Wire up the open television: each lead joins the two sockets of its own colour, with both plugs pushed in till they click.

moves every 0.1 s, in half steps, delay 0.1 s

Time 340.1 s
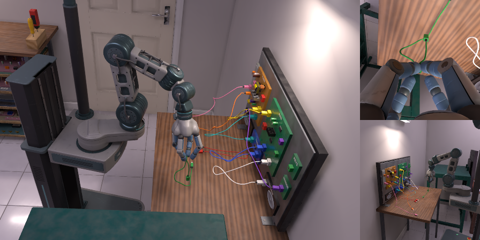C538 R528716469513594467590475464017t500489658i514500659m500526658r475500657e458626510

R516532473500508500500
R516530473499508499500
R516530473499508499500
R513530473499506499500
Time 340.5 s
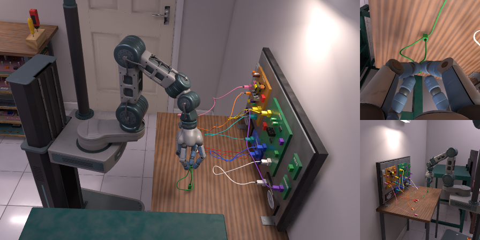C538 R531723464510594466588475458017t500489658i514500659m500526658r475500657e468625506

R511530475499506499500
R509530475499504499500
R507530473499504499500
R507530473499504499500
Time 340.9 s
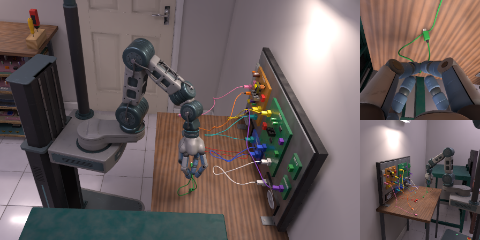C538 R534729459509593465586475455017t500489658i514500659m500526658r475500657e476625502

R506530472496504499500
R506530472
R503528472
R503528472499502499500
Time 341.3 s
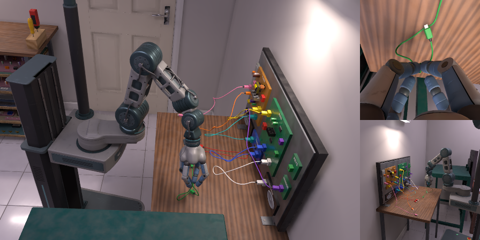C538 R535736453509592463584473453017t500489658i514500659m500526658r475500657e483627498

R501528470
R500530472499500499500
R499530470497500500500
R499528470497500500500
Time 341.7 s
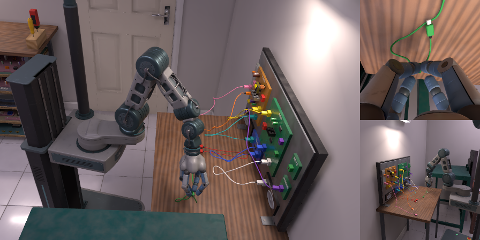C538 R536742446509592462584472453017t500489658i514500659m500526658r475500657e489628493

R500526472
R499524476499500499500
R499516484
hold
